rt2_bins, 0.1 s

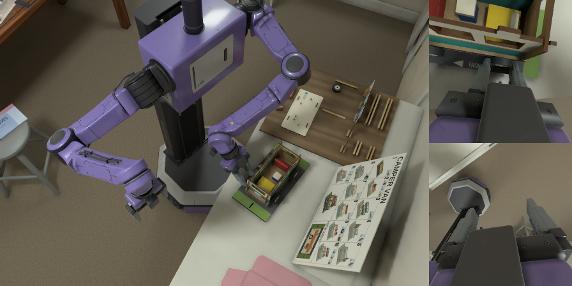R 330 -460 230, 0 0 -100, 0 -100 0, 94. L 422 -120 33, 60 6 -79, 10 -99 0, 38. Base. Camera 765 -580 1298, -37 33 -87, 70 71 -3

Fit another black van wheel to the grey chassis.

0 128 128 128 128 128 128 0 128 128 128 128 128 128 180 128 128 128
